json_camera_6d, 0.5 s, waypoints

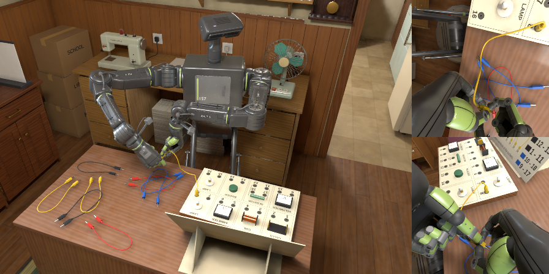R -192 97 1448, 28 26 92, 60 70 -38, 1, tips 18 34 106, 19 56 107, 7 45 63, -10 42 56, -22 42 51. L -178 75 1434, -69 72 10, -48 -34 -81, 0, tips 15 -36 124, 16 -57 126, 7 -44 64, -10 -41 57, -21 -40 52. Base. Camera 1827, 1 -82 -58
{"right": {"position": [-0.192, 0.097, 1.448], "rotation": [0.748, -0.663, -0.038, 0.603, 0.701, -0.381], "gripper": 0.001, "thumb": [0.018, 0.034, 0.106], "index": [0.019, 0.056, 0.107], "middle": [0.007, 0.045, 0.063], "ring": [-0.010, 0.042, 0.056], "little": [-0.022, 0.042, 0.051]}, "left": {"position": [-0.178, 0.075, 1.434], "rotation": [0.545, 0.608, -0.578, -0.477, -0.342, -0.810], "gripper": 0.000, "thumb": [0.015, -0.036, 0.124], "index": [0.016, -0.057, 0.126], "middle": [0.007, -0.044, 0.064], "ring": [-0.010, -0.041, 0.057], "little": [-0.021, -0.040, 0.052]}, "base": [0.000, 0.000, 0.000]}

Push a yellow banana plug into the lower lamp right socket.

{"right": {"position": [-0.191, 0.097, 1.449], "rotation": [0.747, -0.663, -0.038, 0.603, 0.701, -0.380], "gripper": 0.014, "thumb": [0.017, 0.025, 0.107], "index": [0.017, 0.067, 0.107], "middle": [0.007, 0.044, 0.068], "ring": [-0.010, 0.042, 0.059], "little": [-0.021, 0.041, 0.055]}, "left": {"position": [-0.178, 0.075, 1.434], "rotation": [0.545, 0.608, -0.578, -0.476, -0.343, -0.810], "gripper": 0.000, "thumb": [0.018, -0.059, 0.115], "index": [0.021, -0.031, 0.115], "middle": [0.007, -0.045, 0.063], "ring": [-0.010, -0.041, 0.057], "little": [-0.021, -0.041, 0.051]}, "base": [0.000, 0.000, 0.000]}
